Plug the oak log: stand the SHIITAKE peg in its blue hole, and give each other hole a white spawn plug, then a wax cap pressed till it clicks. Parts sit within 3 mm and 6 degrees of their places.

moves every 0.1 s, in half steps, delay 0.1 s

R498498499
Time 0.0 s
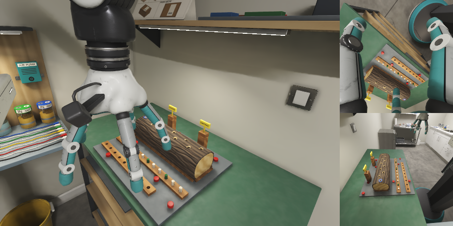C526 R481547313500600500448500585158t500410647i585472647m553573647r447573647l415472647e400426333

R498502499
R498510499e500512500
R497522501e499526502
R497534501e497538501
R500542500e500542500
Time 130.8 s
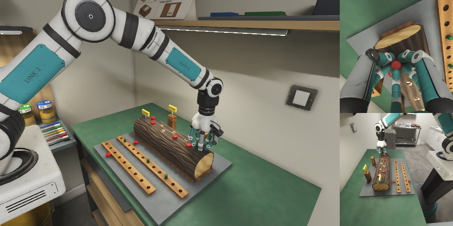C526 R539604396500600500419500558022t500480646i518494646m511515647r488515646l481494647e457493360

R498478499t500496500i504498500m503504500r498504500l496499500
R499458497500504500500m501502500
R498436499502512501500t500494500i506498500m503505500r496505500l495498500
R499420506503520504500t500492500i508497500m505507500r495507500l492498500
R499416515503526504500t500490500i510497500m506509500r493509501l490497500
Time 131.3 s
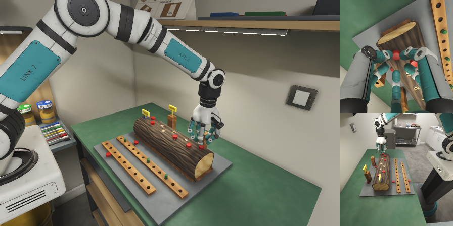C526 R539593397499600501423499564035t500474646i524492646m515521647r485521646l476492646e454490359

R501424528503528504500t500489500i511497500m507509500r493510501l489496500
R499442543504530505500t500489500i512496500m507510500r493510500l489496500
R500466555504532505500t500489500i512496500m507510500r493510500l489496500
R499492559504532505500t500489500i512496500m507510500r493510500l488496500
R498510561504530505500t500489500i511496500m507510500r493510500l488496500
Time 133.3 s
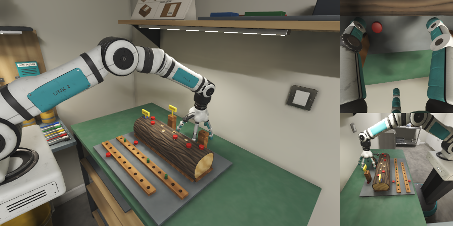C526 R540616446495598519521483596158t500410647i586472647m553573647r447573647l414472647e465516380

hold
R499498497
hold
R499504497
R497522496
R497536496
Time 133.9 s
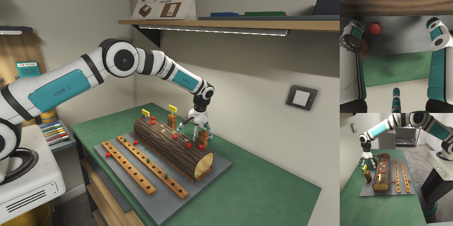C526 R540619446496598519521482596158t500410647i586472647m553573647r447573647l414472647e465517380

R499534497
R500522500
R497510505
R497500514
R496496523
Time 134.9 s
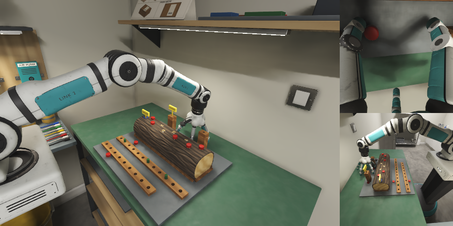C526 R538626454495598519521483596158t500410647i586472647m553573647r447573647l414472647e466526385

hold
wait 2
R498498504
R499498511
R499498518
R499498522
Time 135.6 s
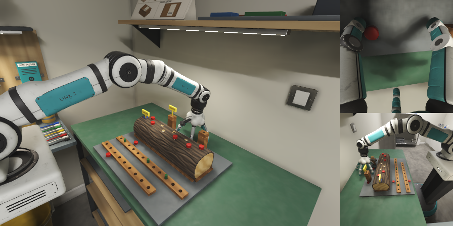C526 R538626456495598519521483596158t500410647i586472647m553573647r447573647l414472647e466527386

R498498524
R498496524
R499498513
R501496503
R500486496
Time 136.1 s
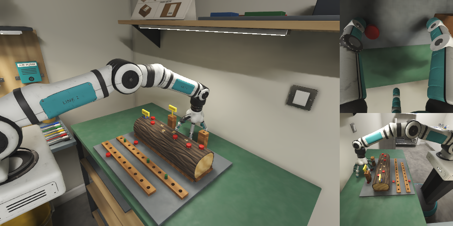C526 R538626462496598519521483596158t500410647i586472647m553573647r447573647l414472647e466533389

R498474495
R498468495
R498470495
R500480496
R499492497
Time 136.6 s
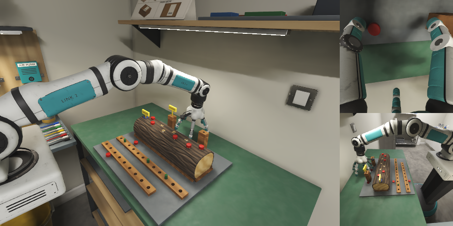C526 R538620461496598519521482596158t500410647i586472647m553573647r447573647l414472647e465530388

hold
hold
R497492496500502500500t500504500i497501500m498497500r502497500l504501500
R496486495499504502500t500507500i493502500m496494500r504494500l507502500
R497484494499508502500t500510500i491503500m494492500r505492500l509503500
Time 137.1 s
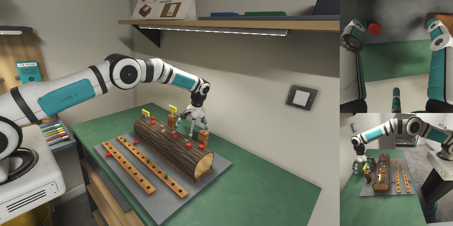C526 R538619461496598519522483596158t500412647i584473647m552571647r449571647l417473647e465529388

R497488494497514501500t500511499i490503499m494492499r506492499l509503499
R498488492497518501500t500509499i490503499m494492499r506492499l510503499
R495490493497520501500t500507500i490503500m494492500r506492500l510503500
R496490491497520501500t500505500i490503500m494492500r506492500l510503500
R496490491497520501500t500505500i490503500m494491500r507491500l510503500
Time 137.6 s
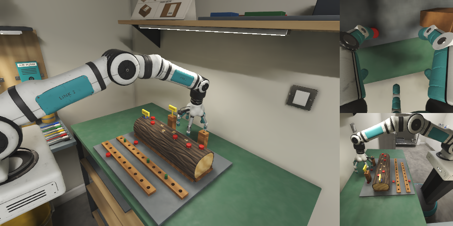C526 R538616460497599517536485592129t500426646i568478646m542558647r458558647l432478647e464525387

R497490489497522501500t500507500i489504500m493491500r507491500l511504500
R496492491495522502500t500508500i489504500m493491500r507491500l511504500
R496492491495520502500t500508500i489504500m493491500r507491500l511504500
R496494491497520501500t500508500i489504500m493491500r507490500l511504500
R498494492497522501500t500509500i489504500m493490500r507490500l511503500
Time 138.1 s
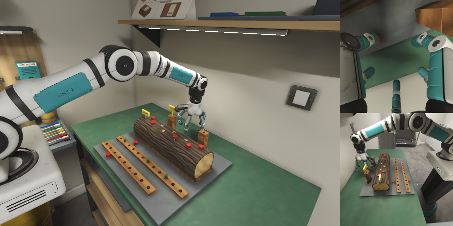C526 R537614458499599513554489584099t500437646i552483646m532545647r468545647l448483647e462522387

R496494491496522503500t500509500i489503500m493490500r507490500l511503500
R496494491496520503500t500509500i489503500m493490500r507490500l512504500
R497494489497520501500t500510500i489503500m493490500r507490500l512504500
R499494490496522500500t500510500i489504500m493490500r507490500l512504500
R496494491496522500500t500511500i489504500m493490500r507490500l511504500
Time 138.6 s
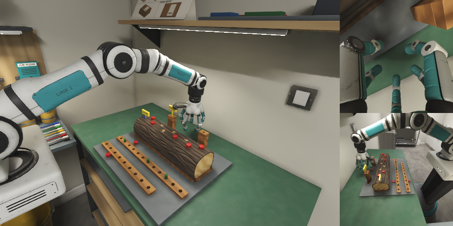C526 R536613456500599511570492571067t500452646i536488647m522531647r478530647l464488647e461520387

R496496491497520501500t500511500i488504500m493490500r507490500l511504500
R496496491497520501500t500511501i490503500m496495500r503495500l506502500
R499496490496522503500t500511500i495502499m496495499r503495499l506502499
R496496491496522503500t500511500i497501500
R497496489497520501500t500504499i498501499r502498499
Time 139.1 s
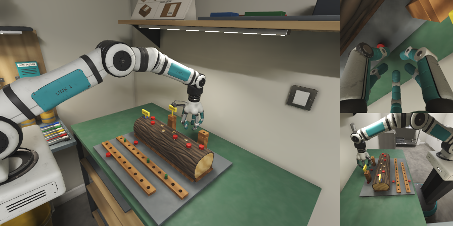C526 R536613454501600507583496556038t500469647i523493646m515520647r485520647l476492647e461519387

R497494489497520501500t500503498i493502497m496494497r505494497l507502497
R497494489496522500500t500501500i499500500m500499500r501500500l501500500
R497496489495522502500t500503501
R495498488496520503500
R496498486497520501500t500499500i501500500m500501500r499500500l500500501
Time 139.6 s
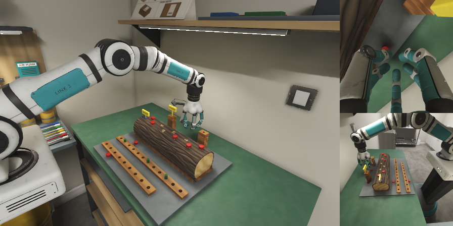C526 R535612452501600503592498539031t500474647i521493646m513518646r487518646l479493646e460518387

R497498485497522501500t500504498i494502498m496495498r504494498l506502498
R497500485497520501500t500502499i501500500m500501500r500500501l499500500
R494504481497514501500t500503499i497501499m498498499r501498499l503501498
R492508477497510501500t500506498i493502497m496494497r504495497l506502497
R494518478t500509497i488504494m493490494r507490494l512504494
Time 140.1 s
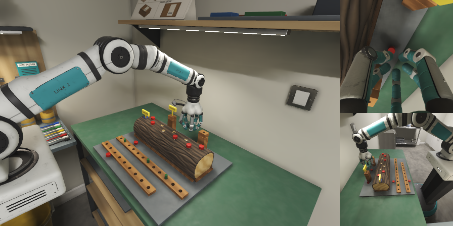C526 R534613448500600500597500523026t500477645i519494645m512516645r488516645l481494645e460516386

R496524482t500507497r506492495l510503495
R499526490t500496503i508497504m505507504r495507504l492497504
R498522495m507509505
R499512497
hold
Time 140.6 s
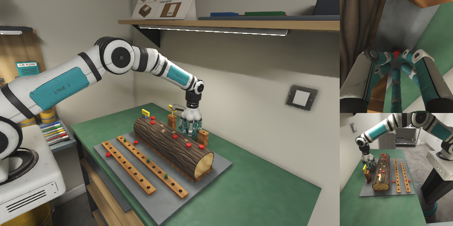C526 R533619445500600499598500521025t500479646i519494646m512516646r488516646l481493646e460516385

Rt500499500r499501500
Ri501500500l499500500
R499502497
R499518497
R499536497
R499540497
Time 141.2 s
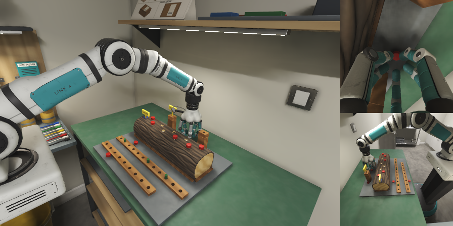C526 R533622445500600499598500521029t500477647i522493647m513518646r487518646l478493647e461518386

R499534497t500502500i498501500m499499500r501499500l502501500
R499520497503500499500t500505500i495502500m497497500r503496500l505502500
R499506497t500505500
R499498497t500505500i495502500m497496500r503496500l505502500
Rt500504500i496501500m497496500r503496500l504501500
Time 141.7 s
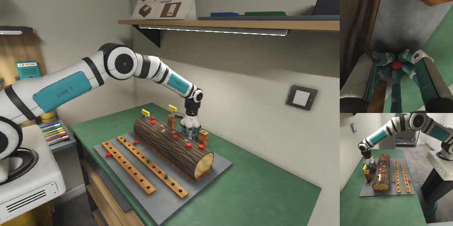C526 R533629445500600500598500521022t500482647i518494647m511516646r489515647l482494647e462521386

Rt500503499i496501498m498497498r502497498l504501498
Rt500505497i492503495m496494496r505493495l508503495
R499494497t500508495i488504493m494491494r507490493l512504493
R499474497r507491494
R498450495
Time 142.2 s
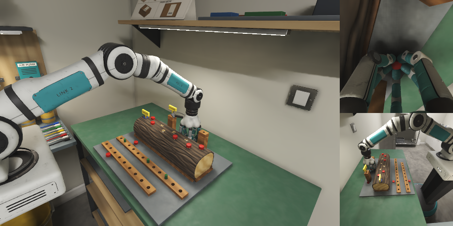C526 R533628445500600500598500521016t500484646i515495646m510513646r490513646l485495646e462521386

R494424478501500498500
R490412460506500494500l510503494
R488418443512500486500
R484436434516500484500
R482448424506500494500
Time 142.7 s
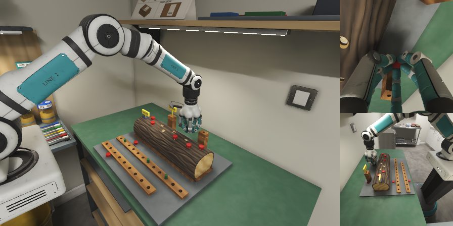C526 R531609436508599507597491521016t500485646i515495646m510513646r491513646l485495646e455503378

R482454417490500510500
R484462413486500517500
R484470413488500514500
R485482432
R489494462496500503500
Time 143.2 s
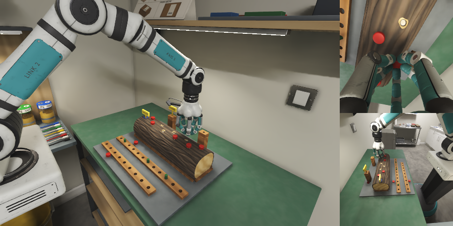C526 R526599414501600501598499521016t500485646i515495646m510513646r491513646l485495646e449489366

R494500485
R497500496
hold
hold
R499508497
R499518497t500505498i492503496m495494496r504493496l507502497
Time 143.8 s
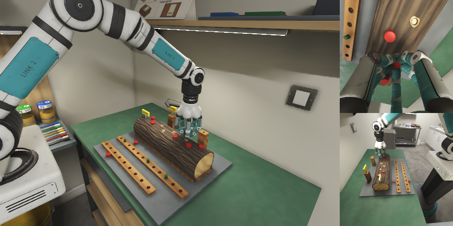C526 R525599411500600500598500521016t500485646i515495646m510513646r491513646l485495646e448488364

R498522499t500502499i497501499m498498499r501498499l502501499
R498520499t500499500i501500500m501500500r500501500l499500500
Rm501501500r500501500
R499502497t500499500r500501500
Ri501500500m501501500l499500500
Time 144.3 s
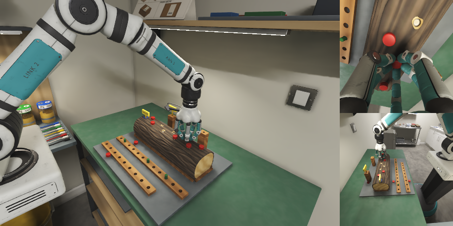C526 R525603411500600500598500521018t500483646i516495646m510514646r490514646l484495646e450489365

Rt500497500i503499500m502502500r498502500l497499500
Rt500494500i507497500m504506500r496505500l493498500
R499494497t500498500i503499500m501502500r498502500l498499500
R498478499t500496500i504498500m502504500r497504500l496498500
R494462503500502500500t500494500i505498500m504505500r496505500l494498500
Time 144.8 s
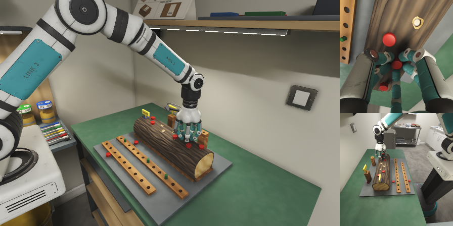C526 R525603411500600500598500521028t500479646i521493646m513518646r487518646l479494646e450489365

R482450515503508499500t500490500i509497500m506508500r494508500l491497500
R469446531505512498500t500488501i511497501m507509501r493509501l489496501
R460452549506516497500t500488501i512496501m507510501r493510501l488496501
R454464564506520497500t500489500i511496500m507510500r493510500l488496500
R455474573508524498500t500489500i511496500m507510500r493510500l488496500
